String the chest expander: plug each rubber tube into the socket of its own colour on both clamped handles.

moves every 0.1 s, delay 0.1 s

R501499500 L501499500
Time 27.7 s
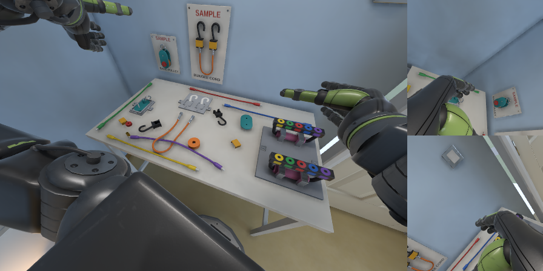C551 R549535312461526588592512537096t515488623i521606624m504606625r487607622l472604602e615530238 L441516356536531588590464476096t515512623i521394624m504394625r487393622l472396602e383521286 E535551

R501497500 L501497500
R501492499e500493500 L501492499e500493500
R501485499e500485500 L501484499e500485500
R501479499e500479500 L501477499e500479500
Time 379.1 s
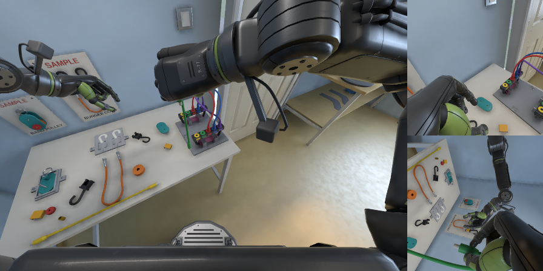C550 R481538316473562574406500466004t517533624i516558626m507545563r490543556l478542551e591521299 L422567343549587505509500400022t515479624i515427625m506456574r490459566l479461560e365548253 E500550

B496500488
B498500495
hold
hold
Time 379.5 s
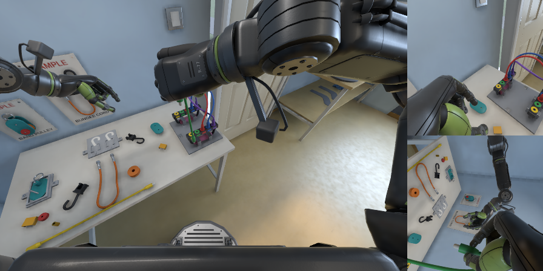C550 R481538316473562574406500466004t517533624i516558626m507545563r490543556l478542551e590521300 L422567343549587505509500400022t515479624i515427625m506456574r490459566l479461560e365548252 E500550

hold
hold
hold
hold
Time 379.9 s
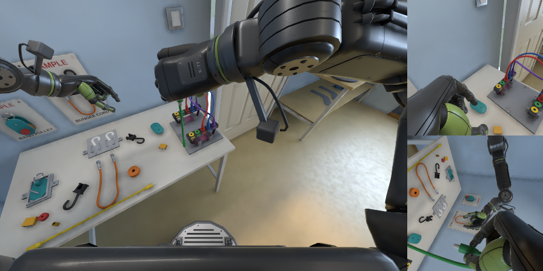C550 R482538316473562574406500466004t517533624i516558626m507545563r490543556l478542551e591521300 L422567343549587505509500400022t515479624i515427625m506456574r490459566l479461560e365548252 E500550

hold
hold
R498501499 L501512494500498501500
R494503499500501500500 L502524488500495502500
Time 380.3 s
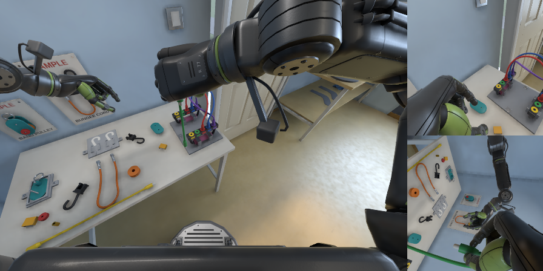C550 R482538316473562574406500466004t517533624i516558626m507545563r490543556l478542551e591521300 L422567343550587505509500400022t515479624i515427625m506456574r490459566l479461560e365548252 E500550

R490505499 L502530485499494502500
R487506499501502500500 L501530485499494502500
R482509499501502500500 L501530486499494502500
R479511500500503500500 L501529486499494503500
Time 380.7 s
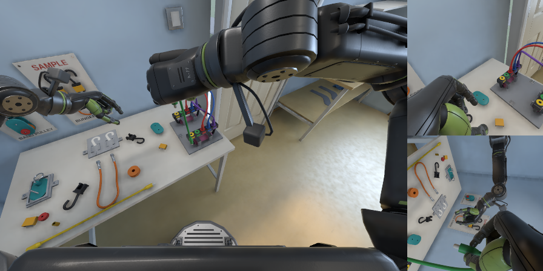C550 R476541316475561575405500468004t517533624i516558626m507545563r490543556l478542551e583521304 L422580337546588508518500402022t515479624i515427625m506456574r490459566l479461560e364548244 E500550

R475513500500503501500 L501529486500494503500
R472515500500503501500 L502530486500494503500
R472517500500503500500 L502530486499494502500
R475518500501503500500 L502529486499494502500
